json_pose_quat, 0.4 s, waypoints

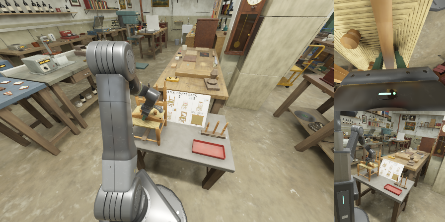R 437 -333 224, 33 21 -92, -55 83 0, 32. Base. Head -43 42. Camera -108 -58 816, 54 -50 -67, -68 -73 0
{"arm": {"position": [0.437, -0.333, 0.224], "rotation": [0.190, -0.283, 0.938, 0.056], "gripper": 0.032}, "base": [0.000, 0.000, 0.000], "head": [-0.746, 0.734]}

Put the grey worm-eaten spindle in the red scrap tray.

{"arm": {"position": [0.435, -0.335, 0.231], "rotation": [0.193, -0.277, 0.939, 0.058], "gripper": 0.046}, "head": [-0.741, 0.733]}
